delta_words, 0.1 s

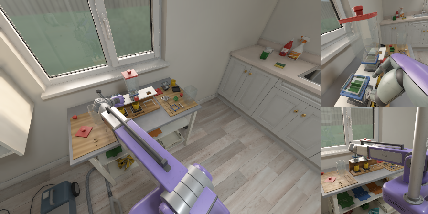R -311 627 705, -35 67 66, 89 1 46, 11, tips 15 26 122, 15 69 123, 7 35 83, -9 31 76, -18 31 68. Base. Camera 874, 0 71 71, 100 0 0

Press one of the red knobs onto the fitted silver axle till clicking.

R right 1 up 23 tipaway 0 open 1t500500500i500500500m499500502r500501501l500500502 B500500500
